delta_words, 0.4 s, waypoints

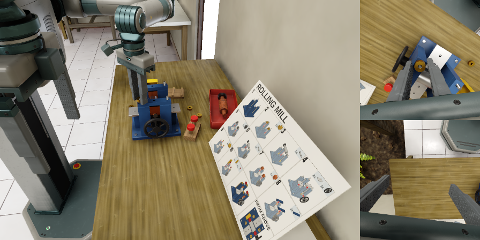R -220 286 316, 0 100 0, 2 0 100, 128. L -139 445 686, -1 100 0, -74 -1 67, 31. Base. Camera 1424, 0 62 79, 100 0 0

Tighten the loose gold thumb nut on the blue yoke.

R right 0 tipaway 0 L right 0 ccw 3 close 13 B500500500
